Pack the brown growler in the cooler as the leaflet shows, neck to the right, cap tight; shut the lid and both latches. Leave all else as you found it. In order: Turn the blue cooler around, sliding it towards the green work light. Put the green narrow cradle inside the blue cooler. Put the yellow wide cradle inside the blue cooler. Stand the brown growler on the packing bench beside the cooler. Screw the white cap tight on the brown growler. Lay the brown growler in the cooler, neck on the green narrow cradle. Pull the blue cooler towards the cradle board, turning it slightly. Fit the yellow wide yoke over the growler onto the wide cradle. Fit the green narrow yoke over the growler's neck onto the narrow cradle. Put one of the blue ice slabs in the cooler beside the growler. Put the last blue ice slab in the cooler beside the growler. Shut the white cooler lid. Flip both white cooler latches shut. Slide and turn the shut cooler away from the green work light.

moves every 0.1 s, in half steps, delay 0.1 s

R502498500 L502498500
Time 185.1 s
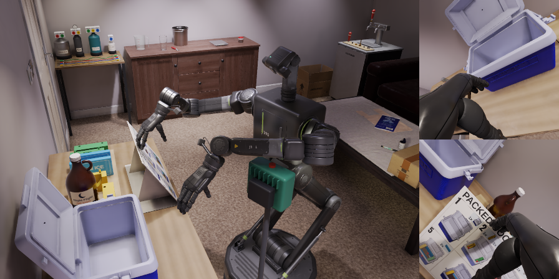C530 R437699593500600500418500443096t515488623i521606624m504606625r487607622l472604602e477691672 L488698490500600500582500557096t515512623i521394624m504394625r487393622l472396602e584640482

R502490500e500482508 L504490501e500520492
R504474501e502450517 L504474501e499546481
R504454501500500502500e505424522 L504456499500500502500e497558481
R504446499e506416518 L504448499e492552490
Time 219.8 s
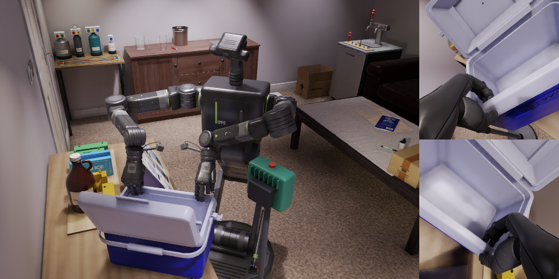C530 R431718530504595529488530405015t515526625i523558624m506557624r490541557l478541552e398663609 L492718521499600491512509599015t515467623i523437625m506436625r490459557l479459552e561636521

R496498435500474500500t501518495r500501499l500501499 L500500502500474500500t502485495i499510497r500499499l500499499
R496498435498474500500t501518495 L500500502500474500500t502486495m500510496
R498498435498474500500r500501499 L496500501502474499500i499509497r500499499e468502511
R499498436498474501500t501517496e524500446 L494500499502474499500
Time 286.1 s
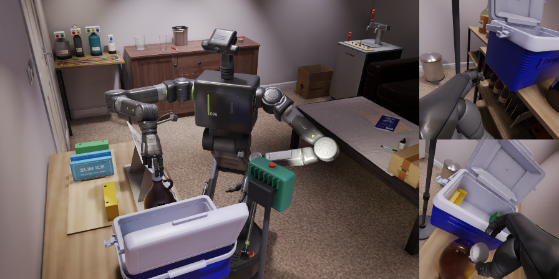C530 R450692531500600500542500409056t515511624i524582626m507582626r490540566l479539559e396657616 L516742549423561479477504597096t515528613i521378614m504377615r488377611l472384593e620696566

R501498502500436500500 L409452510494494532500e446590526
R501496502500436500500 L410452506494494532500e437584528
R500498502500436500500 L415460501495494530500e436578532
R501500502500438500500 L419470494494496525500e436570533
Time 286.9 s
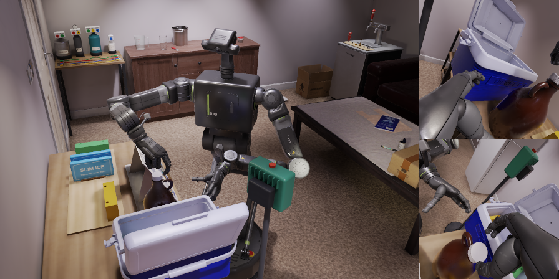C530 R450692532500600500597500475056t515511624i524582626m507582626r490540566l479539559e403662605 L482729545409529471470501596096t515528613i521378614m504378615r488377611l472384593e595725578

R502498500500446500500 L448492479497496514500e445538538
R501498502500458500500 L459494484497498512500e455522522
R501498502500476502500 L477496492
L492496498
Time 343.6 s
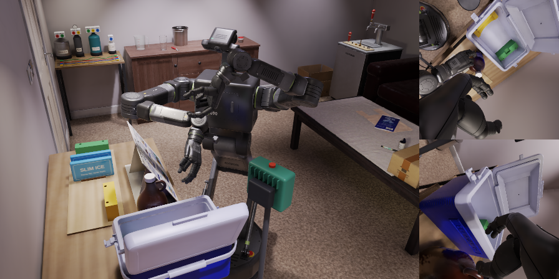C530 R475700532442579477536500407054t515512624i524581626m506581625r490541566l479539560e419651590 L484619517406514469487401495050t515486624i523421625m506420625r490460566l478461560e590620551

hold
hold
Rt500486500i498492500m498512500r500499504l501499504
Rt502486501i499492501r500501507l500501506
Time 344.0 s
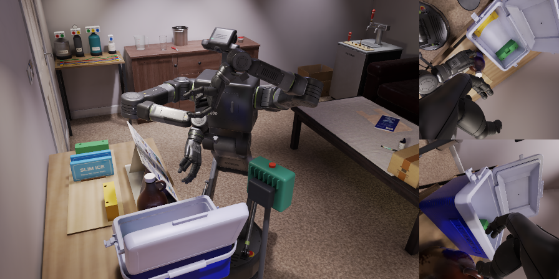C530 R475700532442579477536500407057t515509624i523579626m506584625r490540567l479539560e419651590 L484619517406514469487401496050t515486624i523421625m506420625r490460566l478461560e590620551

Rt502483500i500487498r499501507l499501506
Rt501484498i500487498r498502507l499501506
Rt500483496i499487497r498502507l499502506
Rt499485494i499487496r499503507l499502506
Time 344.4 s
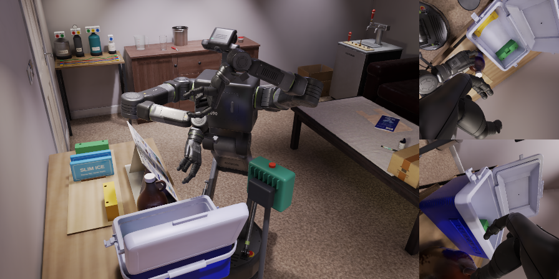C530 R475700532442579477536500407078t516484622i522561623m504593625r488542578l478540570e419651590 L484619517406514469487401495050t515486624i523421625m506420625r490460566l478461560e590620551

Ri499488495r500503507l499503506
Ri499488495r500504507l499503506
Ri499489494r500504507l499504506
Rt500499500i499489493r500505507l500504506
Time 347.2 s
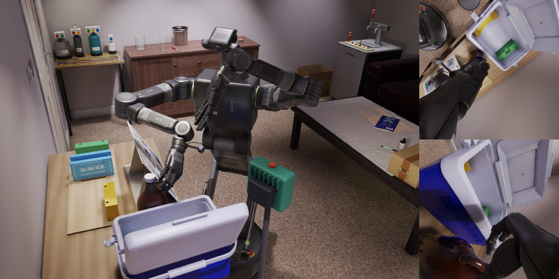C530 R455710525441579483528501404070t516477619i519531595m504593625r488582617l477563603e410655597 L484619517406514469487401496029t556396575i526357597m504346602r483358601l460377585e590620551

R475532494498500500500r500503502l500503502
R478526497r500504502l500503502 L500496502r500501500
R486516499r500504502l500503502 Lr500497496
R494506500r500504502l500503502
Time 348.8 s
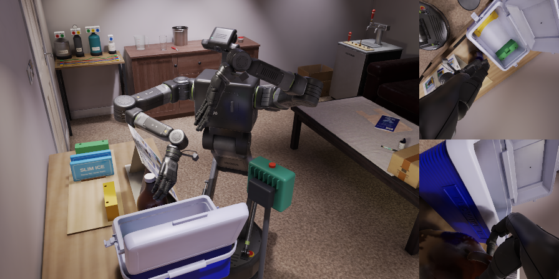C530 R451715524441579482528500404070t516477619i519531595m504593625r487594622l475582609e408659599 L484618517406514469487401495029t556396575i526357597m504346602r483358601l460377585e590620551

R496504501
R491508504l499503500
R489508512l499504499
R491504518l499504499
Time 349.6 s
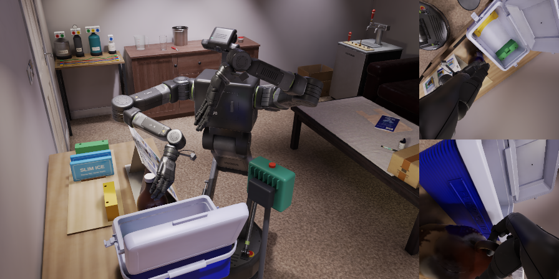C530 R448717530441579482528500404070t516477619i519531595m504593625r487594622l473589609e405660603 L483618517406514469487401496029t556396575i526357597m504346602r483358601l460377585e590620551

R495498521l500501500e492492508
R496498517l500502500
R500498510
Rl500503499
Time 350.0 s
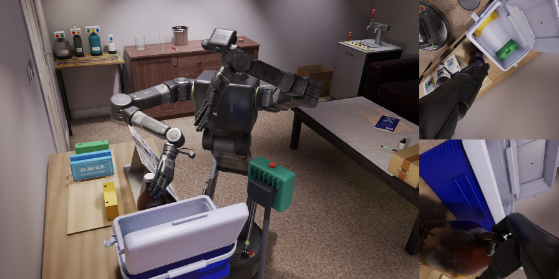C530 R447717532441579482528500404070t516477619i519531595m504593625r487594622l473591608e403659605 L483618517406514469487401495029t556396575i526357597m504346602r483358601l460377585e590621551

Rl499503499
Rl499503499
hold
R500496502
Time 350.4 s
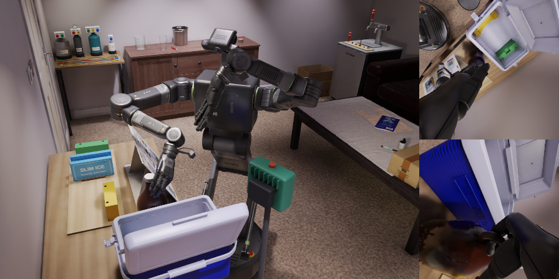C530 R447717532441579482528500404070t516477619i519531595m504593625r487594622l472595607e403659605 L483618517406514469487401496029t556396575i526357597m504346602r483358601l460377585e590621551

R500494502
R496488501
R494484500
R486480499500502498500
R477478494500506498500
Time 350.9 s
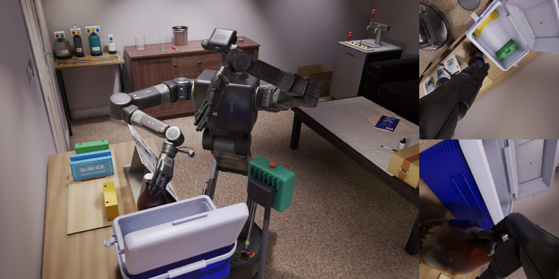C530 R446715532441579483528500404070t516477619i519532596m504593625r487594622l472595607e402658606 L483618517406514469487401495029t556396575i526357597m504346602r483358601l460377585e590621551

R466474489501510496500i500498498
R456472485503514495500i500497497
R449472483504514493500i500496495 L499504506
R449476483504514491500i500495494 L495518505
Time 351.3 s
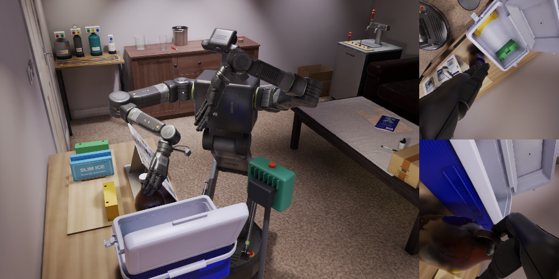C530 R439712530442581489521502402070t516477619i519532597m504593625r487594622l472595607e401657608 L484618517406514469487401495029t556396575i526357597m504346602r483358601l460377585e590621551

R451478484504514493500i500495493 L488540507
R452480484504510493500 L479564509
R452482484506506493500i500497494 L474584512500502500500
R452486486504504491500i500498495e493486513 L472592514
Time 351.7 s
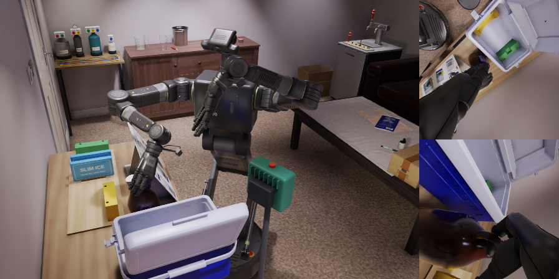C530 R427711526446584498513506401070t516477619i520531594m504593625r487594622l472595607e399656611 L479631518406514469487401496029t556396575i526357597m504346602r483358601l460377585e590625549

R452488484504500491500i499498496e493488513 L470596513
R452490486502498492500i499499497 L469596515
R454494486502496492500i499498498 L469596515
R456496487502494492500 L472594514
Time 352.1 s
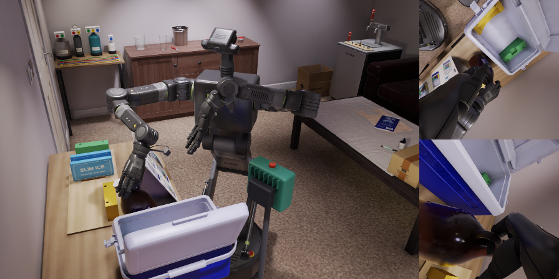C530 R419711524449586500514508401070t516477619i519532595m504593625r487594622l472595607e397655614 L473648520406514469487401496029t556396575i526357597m504346602r483358601l460377585e588632545

R454500486502494490500i501496498 L470596513
R454502486504492491500 L470596513500502500500
R456506487504490491500i502495495 L470596513
R458508487504490493500i501495493 L472596514
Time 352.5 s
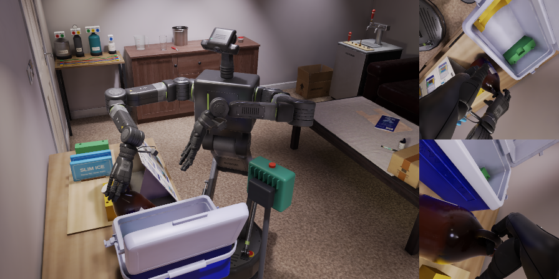C530 R409713520454589500519510402070t516477619i520532597m504593625r487594622l472595607e396656616 L466668522406514470487401496029t556396575i526357597m504346602r483358601l460377585e583641542

R458510487504490493500i501495492e500504500 L472596514e467542490
R460512488504490493500i499497493e501508496 L472592514e467542494
R460514488504490493500i498499495e503512495 L470588511e463546493
R462516488502490492500i498500498 L469582509e460548494
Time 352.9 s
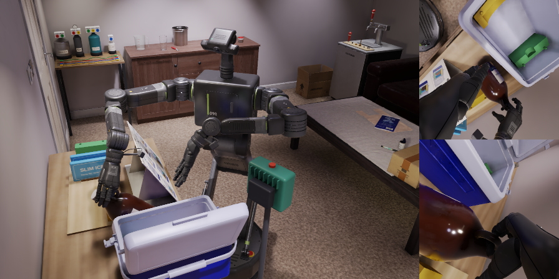C530 R398717517459591500528512405069t516477619i520530592m504593625r487594622l472595607e396658615 L459690525405514470487401496029t556396575i526357597m504346602r483358601l460377585e576650540

R464518489502488492500i498502501 L467576508e455544497
R466522489502488492500i499502503 L466564506
R469524490500490490500i500501504 L462556505
R471526491500492490500i501499503 L462550503
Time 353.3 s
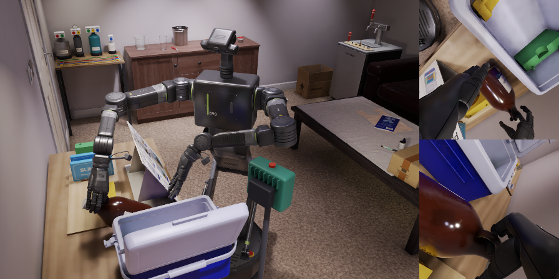C530 R390722514464593498535512407071t516477619i519534598m504593625r487594622l472595607e397662614 L451705525406514470487401496029t556396575i526357597m504346602r483358601l460377585e567658540

R477522492500492492500i501497500 L460548502
R489516495i501494495 L462546503
R498506500499496498500i502493491 L462546503
Ri501493491 L464542503
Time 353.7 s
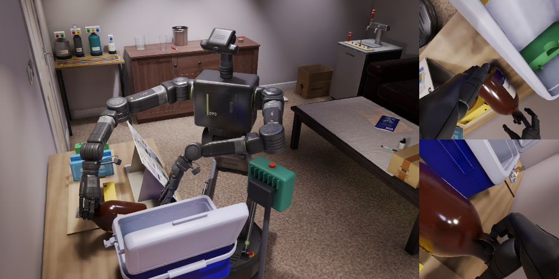C530 R385727512468595497539510408070t516477619i520532599m504593625r487594622l472595607e399666611 L443714525406514470486401496029t556396575i526357597m504346602r483358601l460377585e558666541

R510492502i500495492 L470536503
Ri498497494 L481524503e469512509
Ri498500496 L487510501
Ri498502498 L486496499
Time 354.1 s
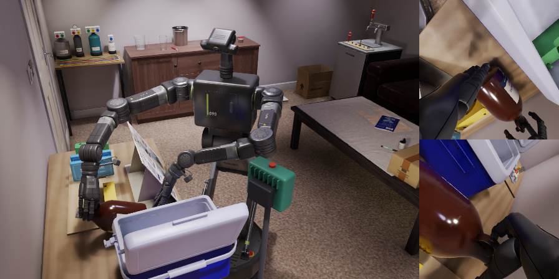C530 R385727512469595496540509409069t516477619i520529595m504593625r487594622l472595607e399667611 L437721526406514470487401496029t556396575i526357597m504346602r483358601l460377585e552669543

Ri499503499 L484490496
Ri500502498 L484488496
Ri500500497 L484490496
Ri501496495 L483488496
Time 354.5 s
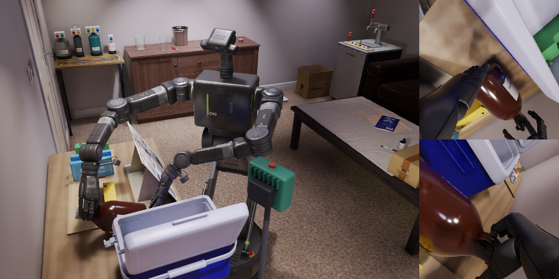C530 R385727512469595496540509409072t516477619i519535596m504593625r487594622l472595607e399666611 L433720524406514470486401496029t556396575i526357597m504346602r483358601l460377585e548668544

R510492500i501494495 L479488495
Ri501494496 L479488495
R508492500i501494497 L477488494
R511492499i501494496 L475486494
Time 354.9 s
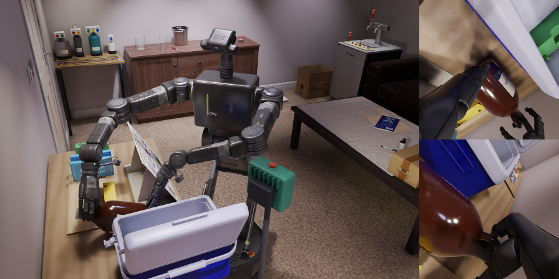C530 R385727512469595496539509409070t516477619i520532597m504593625r487594622l472595607e399667611 L428719523406515471485401495030t556396575i526356596m504346601r482355597l460377585e544668546

Ri499494494 L473484493r500500499e469512515
R515492498i498495492 L473484493i501502503e476520515
Ri498497493 L477486494r500504504
Ri498498495 L483486496m500504505r500505505
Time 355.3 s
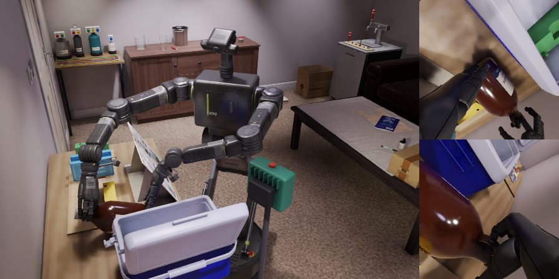C530 R385728511469595496539510409069t516477619i519530596m504593625r487594622l472595607e400667610 L425719522406519471482402494034t556396575i526352592m504343597r482351592l460377585e540669548

Ri498500496 Lm500505506r500505505
Ri500501497 Li501505507m500506507r500506505
Ri501501498 Li501506507m500506508
Ri502500497 L490486500497500512500i501507508m500507508r500505504
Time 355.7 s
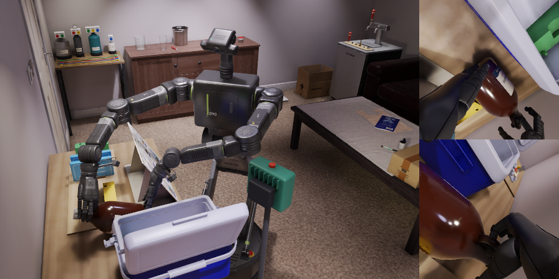C530 R384727511469595496539509409071t516477619i518533597m504593625r487594622l472595607e400667610 L424718521406519471482402495034t556396575i527352591m504343597r482351593l460377585e539669548

Rt500501500i501499498 Li500507508m500508509r500506506
Rt499511504i500498499 Li500508509m500507507
R518490500t498516505i500498502 Li499508509m499509509r499505506
Rt497522506 Li499508508r499505506
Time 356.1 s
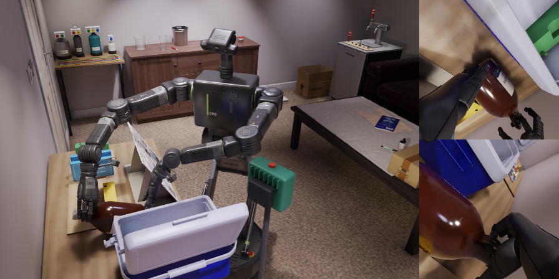C530 R384727511469595496539509408066t515482621i520534600m504593625r487594622l472595607e400667610 L425719521406519471482402495031t556396575i528354594m505345599r483354594l460377585e539670548

Rt498523504i499496493 Li499507507
Rt500522502i499494492 Li499508507m500508509r500505506
Rt501518500i498493491 Li500506505
Rt502515499i498493491 Li500506505m500508509
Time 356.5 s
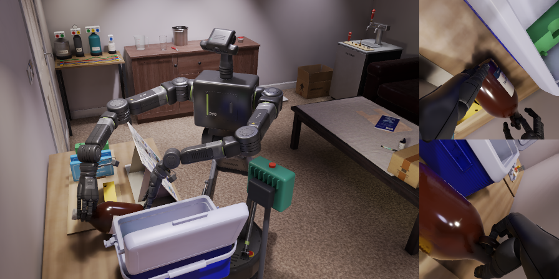C530 R384727511469595496539509408038t514510626i519533600m504593625r487594622l472595607e400667610 L424719521406519471482402495031t556396575i527355595m504346600r482354595l460377585e539670548

Rt501510499i499494491 Lr500506507
Ri500496493 Li500508507m500509510
Rt501506499i501498495 Li500509508
Rt501508498i502499496 Lm500510511r500507508
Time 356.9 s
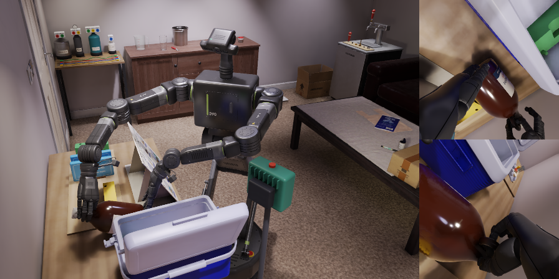C530 R384727511469595496539509409026t515520625i519531597m504593625r487594622l472595607e400667610 L424719521406518471483402494030t556396575i527356594m504345601r482354595l460377585e539670548

Rt502510497i502501497 Li500507507r500505506
Rt502510497i501501497 Lr501506507
Rt502508498i500499496 L490480500i500507507r501506507
Rt501503500i499496493 L484478498i500507508m500509509r501507508
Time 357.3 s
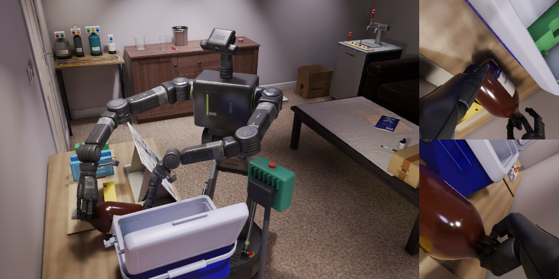C530 R384727511469595496539509408021t516528622i520535599m504593625r487594622l472595607e400667610 L424719521406518471483402494030t555396575i527356594m504346601r482354596l460377585e539670548

R523494500 L476476496e478516513
R523494498 L470474495e473520518
R524492496 L468474494i500508509m500511512r501509510e473518518
Rt499492502i499495494 L465472493i500508510m500512513e468510519
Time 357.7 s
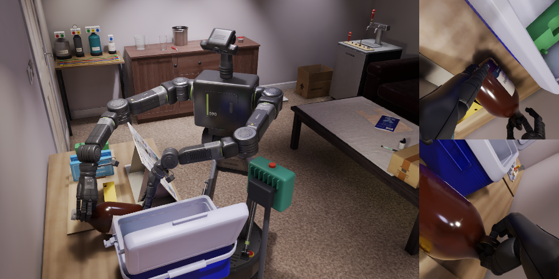C530 R384727511468595496539510408021t515528623i520535599m504593625r487594622l472595607e400666609 L422719521406521471480402494033t555396575i527353592m504344598r482352593l460377585e537672550

R527492499t499487503i499493491 L463470493i500509511m500513514
R530490497t500484503i498494491 L460468494r501512514
Rt501489501i498494490 L460466494i500511513r501513515
R531486500t501502500i499495492 L466460498i500512514m500516517r501515517
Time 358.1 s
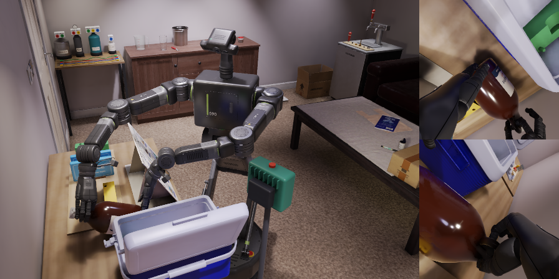C530 R383726510469595496539509408034t515512626i518529594m504593625r487594622l472595607e401667609 L419719519407522471478403494034t555396575i527351590m504342596r482350590l460377585e533672552

R534484502t500508499i501497494 L471454499i500513515r501517518
Rt500514497i502501497 Li500514516m500518518r501518519
Rt500518496i502504500 L477456502i500514516m499519519r501519519
Rt501520495i502505501 Li499516517m499520519
